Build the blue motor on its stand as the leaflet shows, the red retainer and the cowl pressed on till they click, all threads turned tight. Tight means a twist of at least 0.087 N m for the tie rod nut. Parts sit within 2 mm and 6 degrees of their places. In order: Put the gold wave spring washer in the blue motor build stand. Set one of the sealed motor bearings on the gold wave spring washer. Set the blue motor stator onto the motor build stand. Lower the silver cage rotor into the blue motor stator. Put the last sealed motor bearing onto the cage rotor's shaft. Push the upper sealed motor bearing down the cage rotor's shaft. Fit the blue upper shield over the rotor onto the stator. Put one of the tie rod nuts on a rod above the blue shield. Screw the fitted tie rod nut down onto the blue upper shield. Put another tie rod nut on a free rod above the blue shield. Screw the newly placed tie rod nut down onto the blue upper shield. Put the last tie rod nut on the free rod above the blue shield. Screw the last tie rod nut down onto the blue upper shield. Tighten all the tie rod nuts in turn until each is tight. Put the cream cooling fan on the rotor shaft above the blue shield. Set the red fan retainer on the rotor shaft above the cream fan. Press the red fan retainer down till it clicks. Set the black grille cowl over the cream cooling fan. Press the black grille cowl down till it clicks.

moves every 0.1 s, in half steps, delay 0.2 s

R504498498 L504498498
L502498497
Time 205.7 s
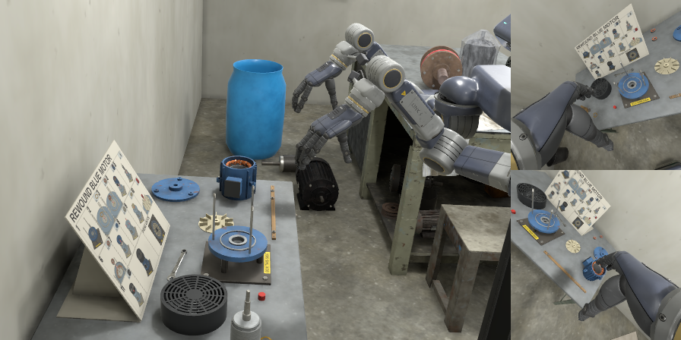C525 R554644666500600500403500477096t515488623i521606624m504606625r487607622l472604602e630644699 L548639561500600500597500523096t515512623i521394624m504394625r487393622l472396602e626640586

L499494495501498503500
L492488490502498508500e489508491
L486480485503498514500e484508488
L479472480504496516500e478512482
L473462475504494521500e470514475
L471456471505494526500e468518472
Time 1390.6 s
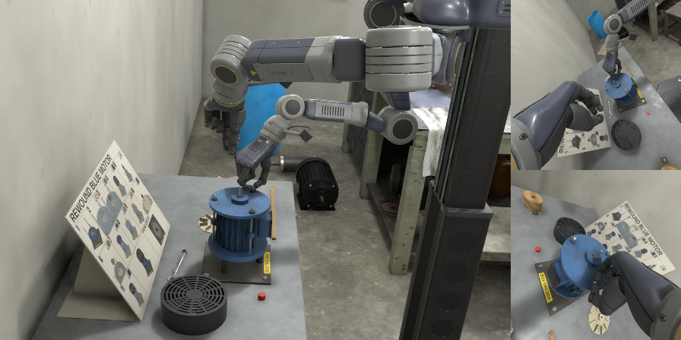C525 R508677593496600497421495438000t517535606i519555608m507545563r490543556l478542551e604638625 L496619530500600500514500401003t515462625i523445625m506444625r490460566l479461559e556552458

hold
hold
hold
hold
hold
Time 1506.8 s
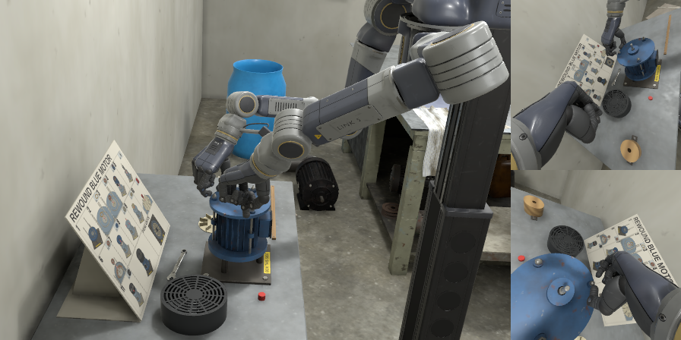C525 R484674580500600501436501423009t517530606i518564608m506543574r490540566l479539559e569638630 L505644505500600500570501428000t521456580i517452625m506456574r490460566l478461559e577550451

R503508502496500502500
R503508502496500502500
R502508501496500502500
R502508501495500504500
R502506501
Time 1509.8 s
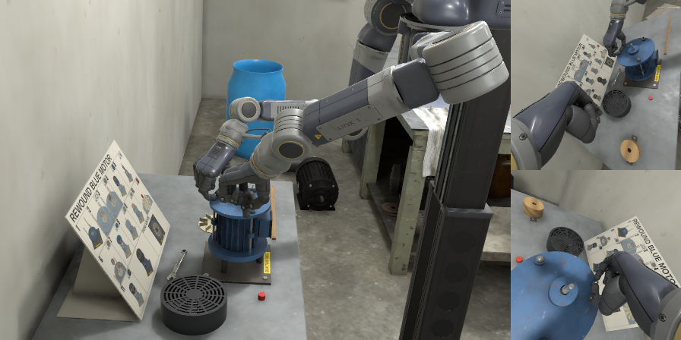C525 R484677579497600496437495423000t518534606i519556608m506543569r490540562l479540555e572638630 L505644505500600500570501428000t521456580i517452625m506456574r490460566l478461559e577550451

hold
Rm500501498r500501498l500501498
hold
hold
Rm500501499r499501499
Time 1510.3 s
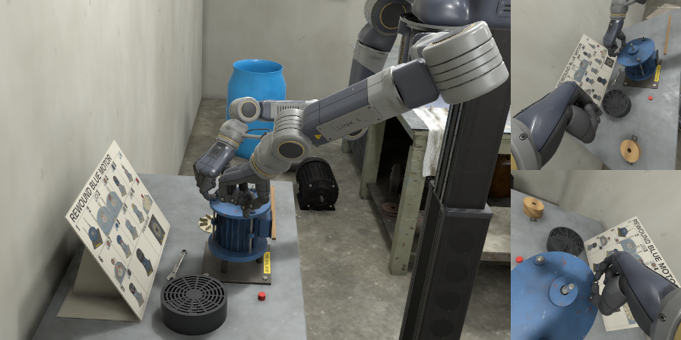C525 R484677579497600496437495423001t517534606i519556608m506544566r490541559l479541553e572638630 L505644505500600500570501428000t521456580i517452625m506456574r490460566l478461559e577550451

hold
hold
hold
hold
Rt501505498i501493496m500499501l500500501
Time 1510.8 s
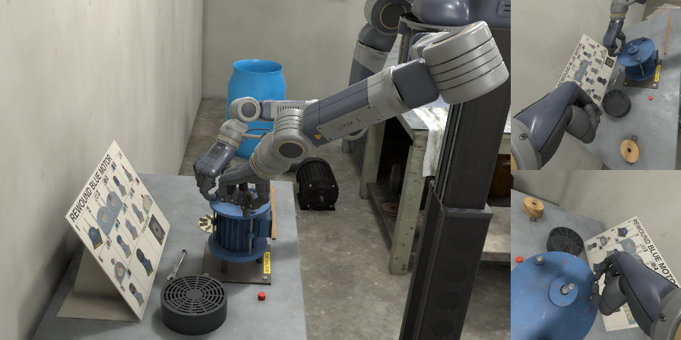C525 R484677579497600496437495423001t517534606i519556608m506545564r490542558l479541552e572638630 L505644505500600500570501428000t521456580i517452625m506456574r490460566l478461559e577550451

R502500504t502512494i503486492r500500501l500499501
Rt502515491i503483489
R502502504t502516491
Rt502517490i504482488r500501499
Rt502518489i504481487
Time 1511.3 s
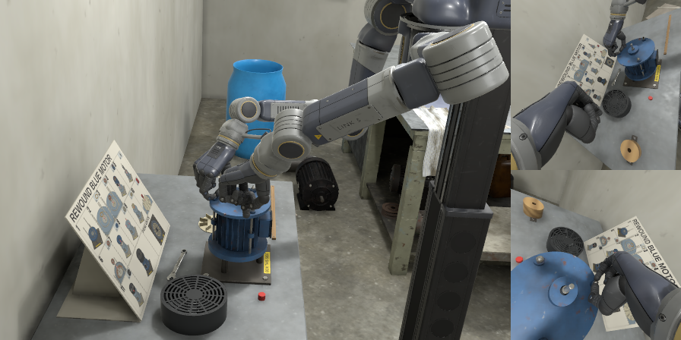C525 R484677579497600496437495423001t517534606i519556609m506544565r490542558l478541553e572638630 L505644505500600500570501428000t521456580i517452625m506456574r490460566l478461559e577550451

Rm500501499l500501499
hold
Rt502520488i504480485
hold
Rt503521487i505479484r500500499
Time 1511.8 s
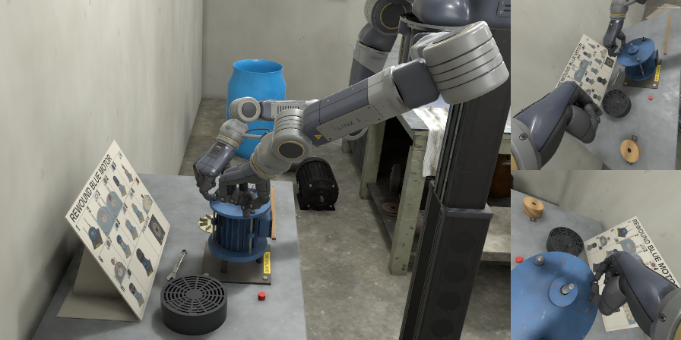C525 R484677579497600496437495423001t518534606i519556609m506545565r490543558l478541552e572638630 L505644505500600500570501428000t521456580i517452625m506456574r490460566l478461559e577550451

R502502504500508500500
R502502504500520500500
R502502504500526500500t503522486i505478483m500500499l501500499
R502502504500530500500
R502502504500530500500
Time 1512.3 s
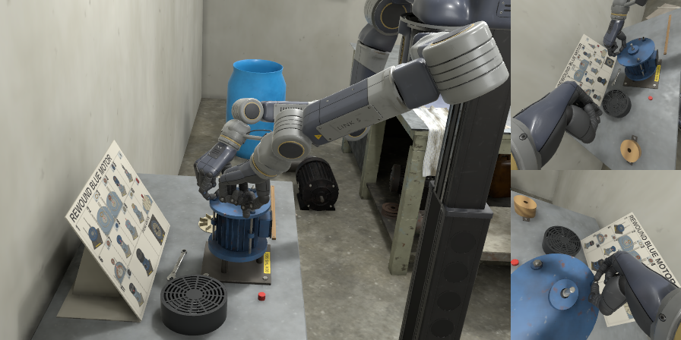C525 R484677579497600497430495429001t517535606i519556609m506545564r490542557l478541552e573639630 L505644505500600500570501428000t521456580i517452625m506456574r490460566l478461559e577550451

R502502504500530500500
R502502504500530500500
R502502504500530500500
R502502504500524500500
hold
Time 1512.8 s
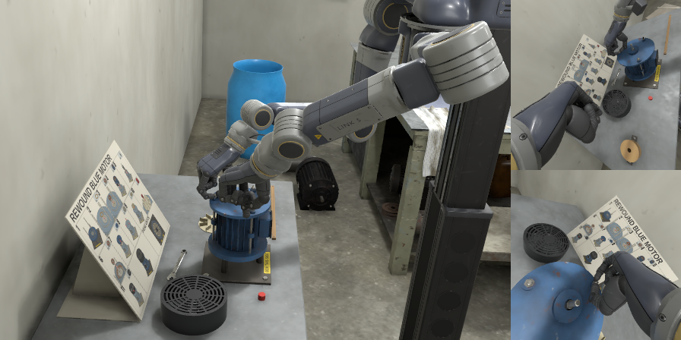C525 R484677579496600498413495451001t516535606i519556609m506545563r490542557l478541551e577639629 L505644505500600500570501428000t521456580i517452625m506456574r490460566l478461559e577550451

R501502505500504500500
hold
hold
hold
hold
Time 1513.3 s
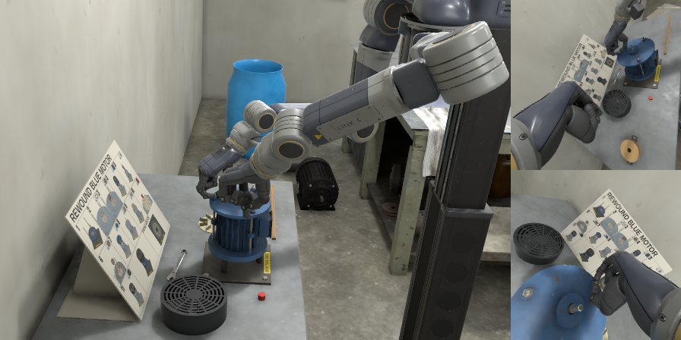C525 R484677579496600498409495459001t516535606i519556609m506545563r490542557l478541551e578639629 L505644505500600500570501428000t521456580i517452625m506456574r490460566l478461559e577550451

hold
hold
hold
R502502504
hold
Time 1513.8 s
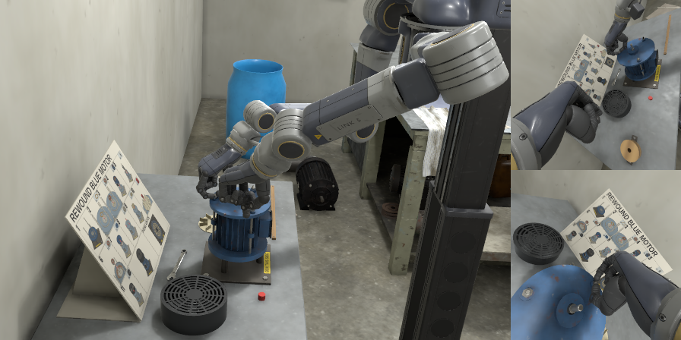C525 R484677579496600498409495459000t515535606i519555609m506545563r490542557l478541551e578639629 L505644505500600500570501428000t521456580i517452625m506456574r490460566l478461559e577550451

Rt506522485m500500499r500501499
hold
hold
hold
hold
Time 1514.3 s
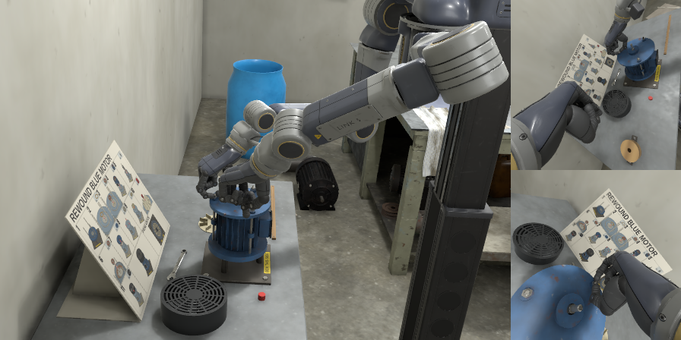C525 R484677580495600498409495459000t515535606i519555608m506545563r490543556l478541551e578639629 L505644505500600500570501428000t521456580i517452625m506456574r490460566l478461559e577550451

hold
hold
hold
hold
hold
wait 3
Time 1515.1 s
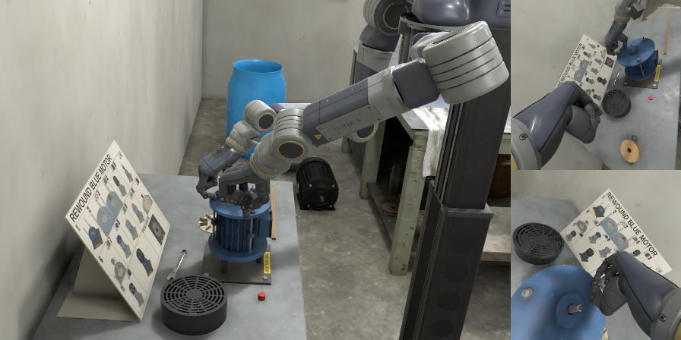C525 R484677580495600498409495459000t515535607i519555609m506545562r490543556l478541551e578639629 L505644505500600500570501428000t521456580i517452625m506456574r490460566l478461559e577550451

Rt507523484i505479484
hold
hold
hold
hold
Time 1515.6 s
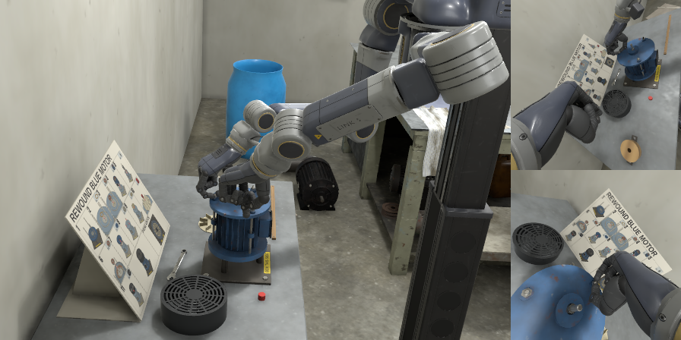C525 R484677580495600498409495459000t516535607i519555608m506545562r490543556l478541551e578639629 L505644505500600500570501428000t521456580i517452625m506456574r490460566l478461559e577550451

hold
hold
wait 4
Rt505521486i504481487
R504502500t503510495i502491495
R504500500t500499500i500500501
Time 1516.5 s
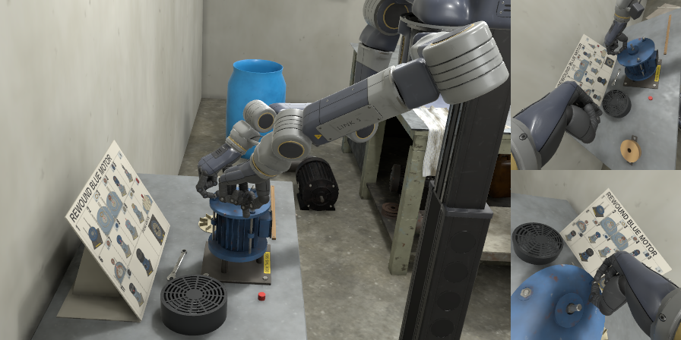C525 R484677580495600498409495459000t517535607i519555608m506545562r490543556l478541551e578639629 L505644505500600500570501428000t521456580i517452625m506456574r490460566l478461559e577550451

Rt500498500i499502500
R504500500t500496500i499503500
Rt500495500i499505500
Rt500495500i499509499m500499504r500499502l500499502
Rt500498500i499507499m500498507r500498506l500498505
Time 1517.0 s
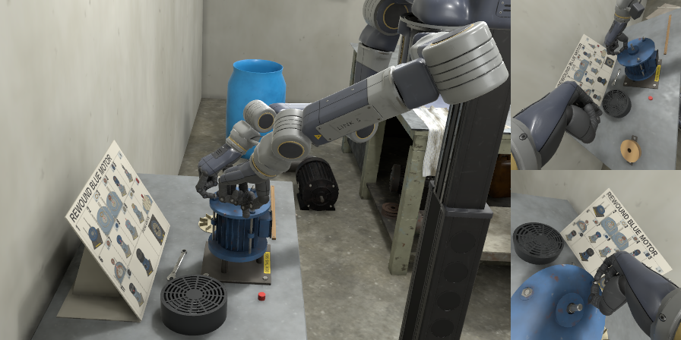C525 R484677580496600498409496459004t517532607i518557609m506545562r490543556l478541551e578639629 L505644505500600500570501428000t521456580i517452625m506456574r490460566l478461559e577550451

Ri500504500m500498508r500499504l500499504
R502498501500502500500t501501500m500500506r500497504
R502498501500506500500i500499500m500501505r500498504l501499503
R502498501499506502500
R502498501499506502500l501499503
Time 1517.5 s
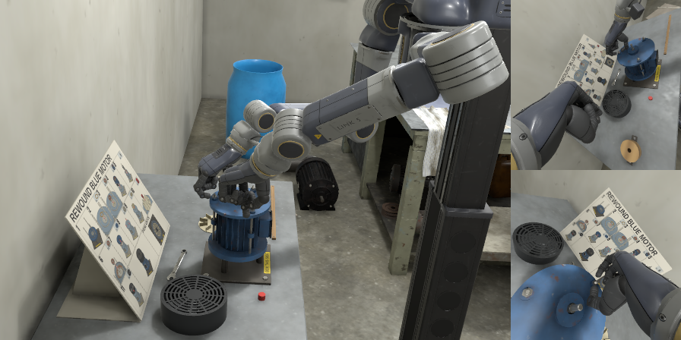C525 R485677580496600498409496459009t517530607i518564608m506543571r490541561l478540555e578639629 L505644505500600500570501428000t521456580i517452625m506456574r490460566l478461559e577550451

R502498501500506500500m500500501r500500502
R501498503500506500500r500501501l500500502
Rr500501501
hold
hold
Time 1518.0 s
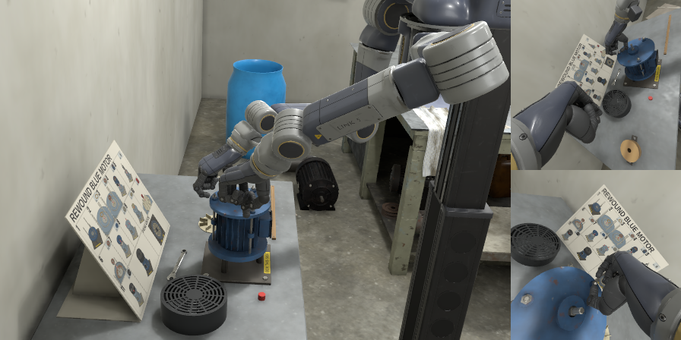C525 R484677580495600498406495465008t518530607i518564608m506543574r490540565l479539559e578639629 L505644505500600500570501428000t521456580i517452625m506456574r490460566l478461559e577550451

R503500502t500505500i501495500
hold
Ri501495500
Ri501495500
Rt500497500i500495500
Ri500495500
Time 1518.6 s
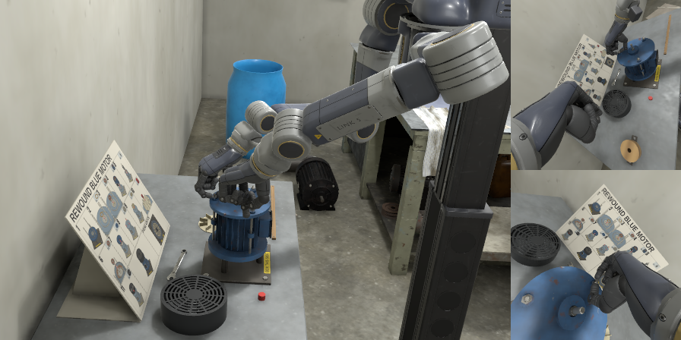C525 R484677580495600498406495465002t518534607i519559608m506543574r490540566l479539560e578639629 L505644505500600500570501428000t521456580i517452625m506456574r490460566l478461559e577550451

Ri500495500
Rt500502499i500498498l500500499
Rt500505498i501497497m500500497r500500497l501500498
Rl501500497
Rt500504499i501496498m500500497r500500497
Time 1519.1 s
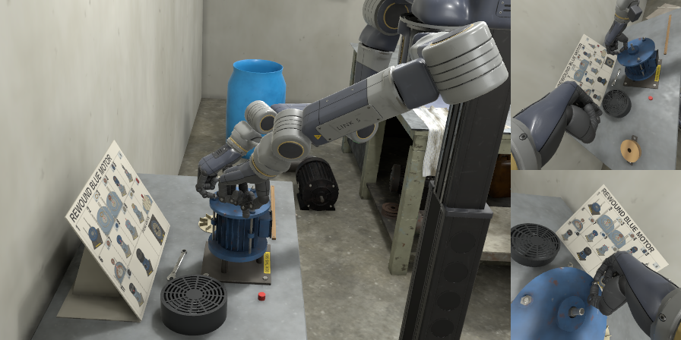C525 R484677579495600498406495465002t518532607i519554609m506543574r490540566l479539560e578639629 L505644505500600500570501428000t521456580i517452625m506456574r490460566l478461559e577550451

Rm500500497r500500497l501500497
Rm500500497r500500497
Rm500500497l500500498
Rm500500497r500501497l500501498
hold
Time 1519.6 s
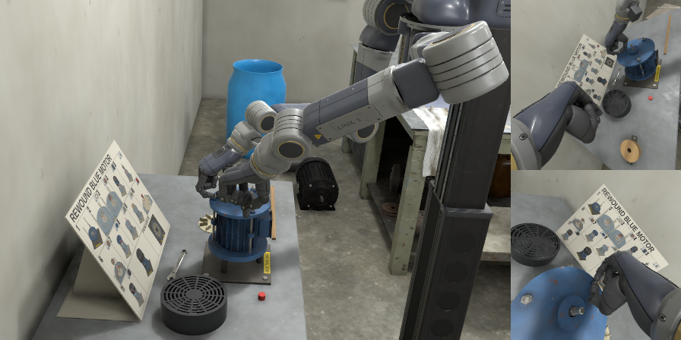C525 R484677580495600498406495465000t518535606i519555608m506544568r490540561l479539555e578639629 L505644505500600500570501428000t521456580i517452625m506456574r490460566l478461559e577550451

Rm500500497
Rm500501498r499501499l500501499
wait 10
Rt501505497i501493496
R503502502t501512494i502487492m500500501
Rt502519488i504481486
Rt503522486i505479484m500500499r500501499l500501499
Rt503522486i504478483
Rr500501498
Rm500500499l500500499
Rr500501499
